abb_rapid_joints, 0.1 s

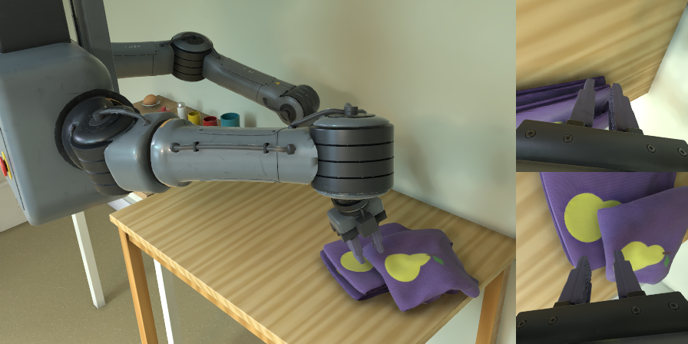R joints 105 58 -120 118 -63 -17 -112, 474 -305 100, 31 -4 -95, 93 -18 31, 32. L joints 85 -1 -107 65 -39 -11 52, 617 -149 74, 42 -41 -81, 86 -12 50, 22. Torso joints 528. Base. Camera -162 -980 777, 45 76 -47, 85 -53 -5
T_ROB_R: MoveAbsJ [105.0,58.0,-120.0,118.4,-63.4,-17.2,-112.5], vmax, fine, tool0;
T_ROB_R: g_MoveTo 32.5;
T_ROB_L: MoveAbsJ [85.2,-1.1,-107.2,65.4,-39.5,-11.1,51.8], vmax, fine, tool0;
T_ROB_L: g_MoveTo 22.0;
Set_torso [528.1];
Set_base [0.0,0.0,0.0];

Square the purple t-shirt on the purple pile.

T_ROB_R: MoveAbsJ [103.5,52.6,-118.8,114.4,-64.5,-14.6,-109.4], vmax, fine, tool0;
T_ROB_L: MoveAbsJ [85.2,-1.0,-107.2,65.5,-39.5,-11.1,51.8], vmax, fine, tool0;
Set_base [0.0,0.1,0.0];
